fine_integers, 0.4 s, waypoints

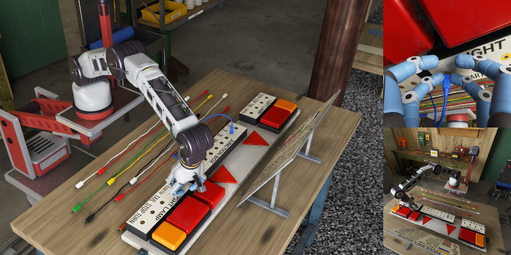R 933 -233 914, -26 15 -95, -42 -91 -3, 20, tips 18 -18 131, 18 18 131, -18 10 142, -18 -12 143. Base. Camera 1449 -960 1807, -45 67 -60, 83 56 1
93269,-23255,91423,-29453,6492,4429,1956,1842,-1784,13066,1842,1773,13058,-1842,990,14177,-1842,-1195,14342,0,0,0

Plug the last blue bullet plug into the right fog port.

93303,-23280,91481,-29471,6501,4381,1926,1842,-1776,13067,1842,1794,13069,-1842,-742,13421,-1842,752,13475,-1,-6,1
